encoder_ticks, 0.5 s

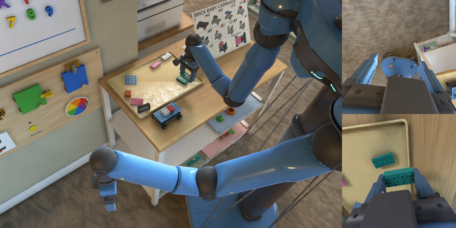R joints 64 0 110 0 -109 81, 232 -533 98, 0 -1 -100, -56 83 -1, 63. L joints -11 40 75 0 -115 11, 635 111 231, 0 0 -100, 0 -100 0, 94. Torso joints 706. Base. Camera 568 489 1155, -16 -59 -79, -98 15 8
2778,2051,3297,2045,802,2975,63,1926,2502,2899,2048,743,2170,94,706,0,0,2048

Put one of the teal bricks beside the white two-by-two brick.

2522,1997,3380,2049,771,3250,53,1926,2502,2899,2048,743,2170,94,706,0,0,2048
